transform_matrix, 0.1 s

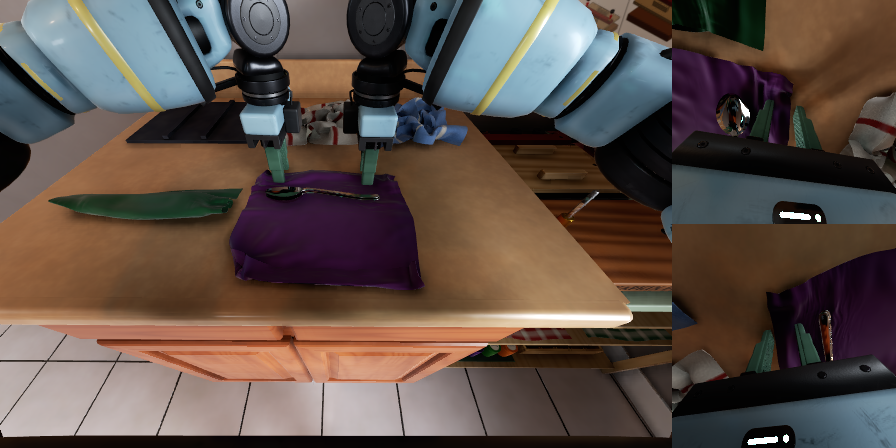R 576 -56 917, 0 0 -100, -100 2 0, 31. L 582 102 917, 0 2 -100, 100 -3 0, 29. Base. Head 0 49. Camera 235 0 1159, 66 0 -75, 0 -100 0
right matrix: -0.017 -1.000 0.001 0.576 -1.000 0.017 0.000 -0.056 0.000 -0.001 -1.000 0.917; gripper: 0.031
left matrix: 0.034 0.999 0.002 0.582 0.999 -0.035 0.024 0.102 0.024 0.001 -1.000 0.917; gripper: 0.029
base: 0.000 0.000 0.000
head: 0.001 0.848

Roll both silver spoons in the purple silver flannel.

right matrix: -0.017 -1.000 0.000 0.576 -1.000 0.017 -0.001 -0.056 0.001 0.000 -1.000 0.913
left matrix: 0.034 0.999 0.002 0.582 0.999 -0.034 0.024 0.102 0.024 0.001 -1.000 0.914
head: 0.003 0.848
